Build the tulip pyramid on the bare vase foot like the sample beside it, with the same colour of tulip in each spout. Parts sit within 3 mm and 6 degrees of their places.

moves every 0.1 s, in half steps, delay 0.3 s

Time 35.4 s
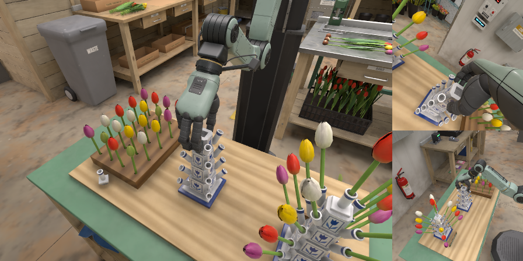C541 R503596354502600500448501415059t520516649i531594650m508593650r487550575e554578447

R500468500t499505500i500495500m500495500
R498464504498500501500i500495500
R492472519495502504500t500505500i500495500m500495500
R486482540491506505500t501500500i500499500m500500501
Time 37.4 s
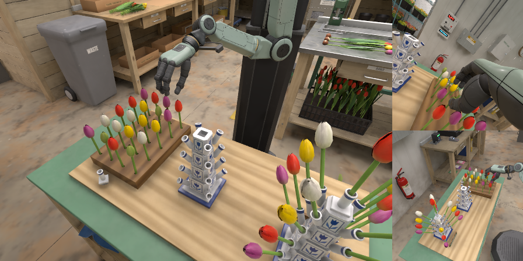C541 R476598419473591468440458432042t519525649i531586650m508587650r487548580e586584481

R496508511
hold
hold
hold
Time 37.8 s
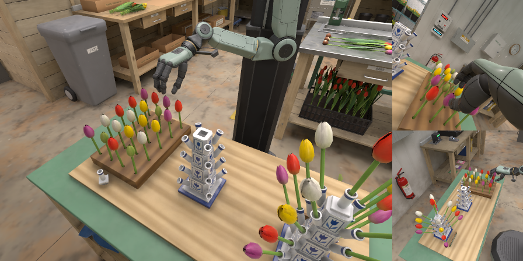C541 R473603429469588465438453437042t519525649i531586650m508587650r487548580e590583479

hold
R497510497
R496520495500502500500t500502500i500499500m500498500
R495530494t500505500i500496500m500495500
R494536492
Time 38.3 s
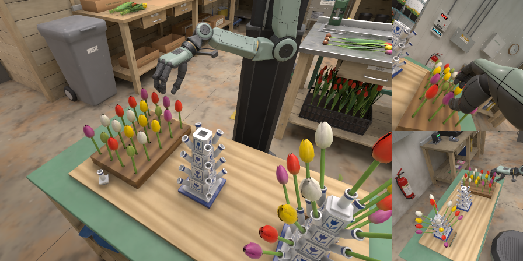C541 R472604430469588465438453437042t519525649i531586650m508587650r487548580e590583479

R494536492i500499500m500498500r500500499
R495532494t500499500i500499500m500499500r500500499
R496524495t499500500m500499500
R497516497t500504499i500497500m500497499r500500498
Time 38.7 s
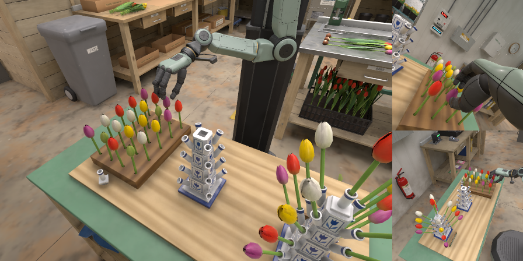C541 R471610428469588465437453437035t520529648i531583650m508583650r487548580e589583479

R499508498t500501500i500501500m500499500r500500501
Rt501504500i500499500m500498500r500500499
Rt500499500m500501500r500500501
Rt500501500i500496500m500497500r500500501
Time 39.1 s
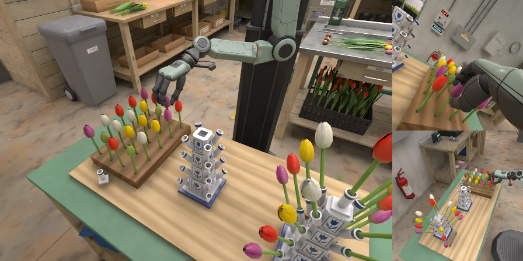C541 R470616427469588465437453438033t519530648i531582650m508581650r487548579e589583480

Rt500503500i500496500m500495500
Ri500496500
Rt500499500i500495500m500498500
Rt500501500i500499500
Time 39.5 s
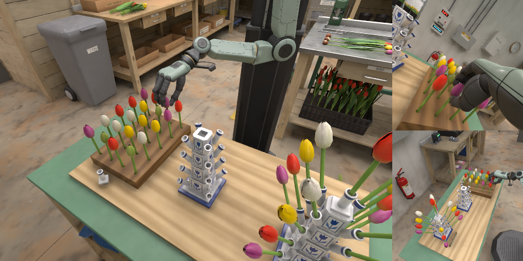C541 R470616427469588465437453437030t520532648i531581650m508580650r487548579e589583480

Rt500505499i500499499m500498499r500500497
Ri500501499r500500496
Ri500499500
Rm500498499r500500497
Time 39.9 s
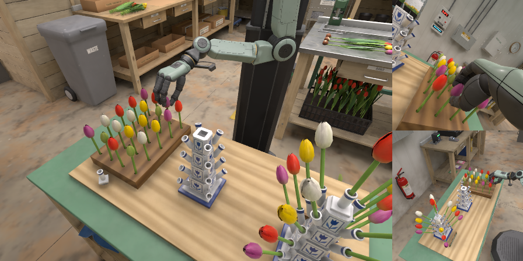C541 R470616427469588465437453437026t520531649i531577650m508577650r487548580e589583480

Rt500503499i499498500m500497499r500501497
hold
R500494500
R500484500
R500468500
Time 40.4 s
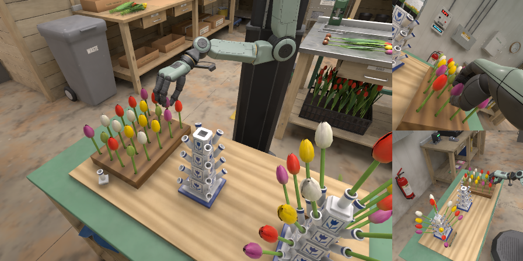C541 R470616427469588465437453437025t520534648i531578650m508577650r487549575e589583480

R499452498t500504500r500501499
R499442496506498501500
R501436492510496500500
R506428479517496502500t500505499i500498499
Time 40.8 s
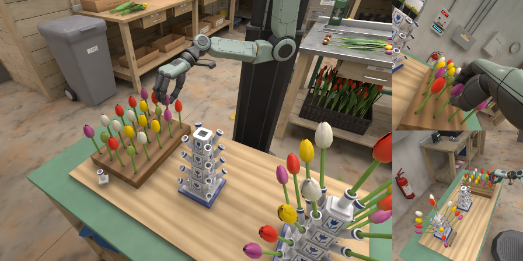C541 R470612427469588465437453438024t520533648i530577650m508576650r487549573e589583480

R515420462527494504500m500497500r500500499
R522418445531492506500i500498500
R522424435532490507500m500497499
R520432427530488509500
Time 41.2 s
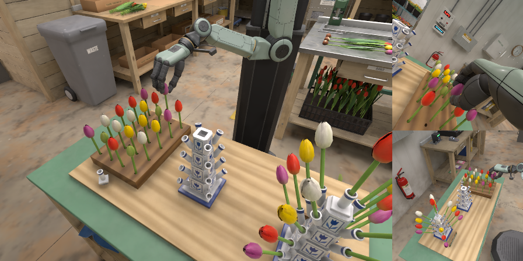C541 R471598425469591472439458433024t520534649i530577650m508576650r487550573e584584480

R518440421529486507500
R517448414529486507500
R515456405526484507500
R516466396524482507500
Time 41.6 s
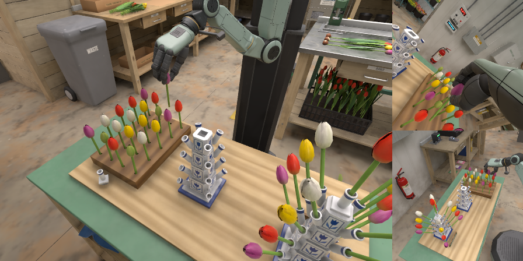C541 R475582412464593492446473420023t520534649i530576650m508575650r487550572e571585477

R515478392522480505500
R515488392521480503500
R515500392517480502500
R515508392516480500500
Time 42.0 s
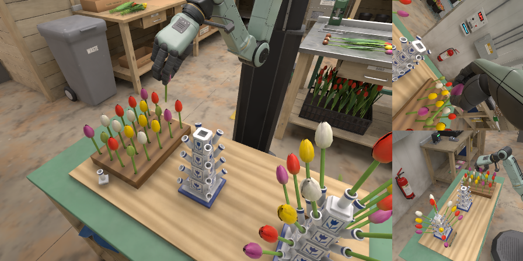C541 R479572392459591507457488410023t520534649i530576650m508575650r487550572e555582461

R517518395513482500500t499505499i500498500r500500499
R519526397510484497500
R523532398509484495500
R525538402508486494500
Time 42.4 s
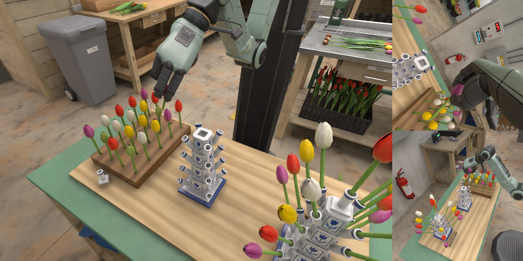C541 R482571369456589515471502404022t520534649i530576650m508575650r487550572e548575443

R528546405506488492500
R529548409505488491500
R534552412504490489500
R539556416505494488500
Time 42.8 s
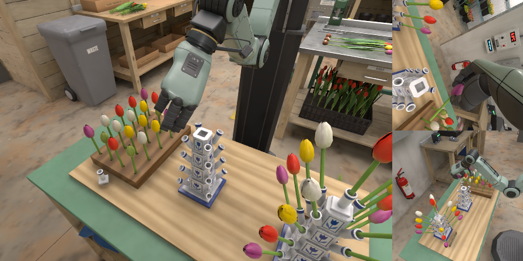C541 R487578346457588518482512402022t520535649i531576650m508575650r487550571e547569429

R545560422505496488500
R547560428504498486500
R549558437506500485500
R547554443506502485500
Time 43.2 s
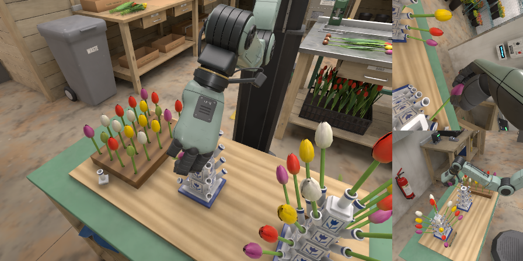C541 R496589327462590522490519402022t520535649i531576650m508575650r487550571e547561417

R546550452505502488500
R544546462507502489500
R537538472507502489500
R523526487506500492500
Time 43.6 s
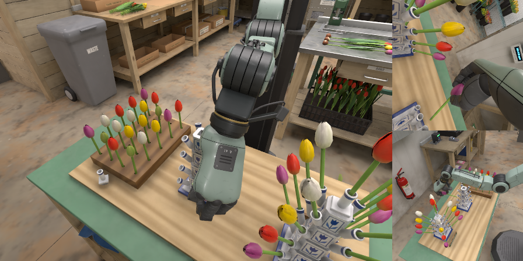C541 R507601312472592528492527404022t519535649i531576650m508575650r487550571e548551406

R510514497
R503506500500500497500
hold
hold
